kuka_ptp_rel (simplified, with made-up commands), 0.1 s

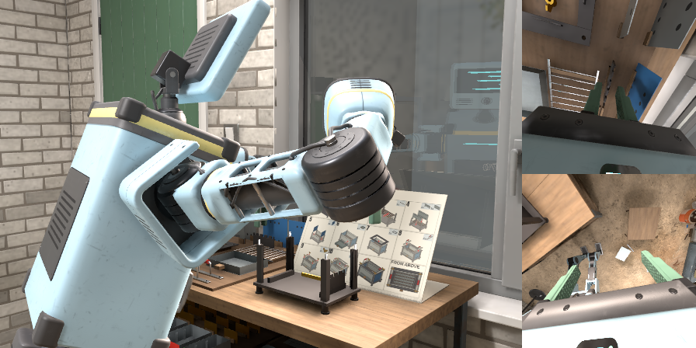R joints 148 75 -94 128 -64 108 -124, 330 -340 305, 1 0 -100, 0 -100 0, 110. L joints 112 52 -97 53 93 -85 -70, 585 525 100, 0 1 -100, 94 34 0, 26. Torso joints 445. Base. Camera -263 -1110 482, 46 88 -11, 89 -46 0

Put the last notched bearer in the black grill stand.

R: PTP_REL {A1 -0.03, A2 -0.01, A3 -0.02, A4 -0.06, A5 -0.04, A6 -0.01, A7 -0.06}
L: PTP_REL {A1 -0.85, A2 -1.00, A3 0.14, A4 -0.75, A5 -0.05, A6 0.66, A7 0.27}
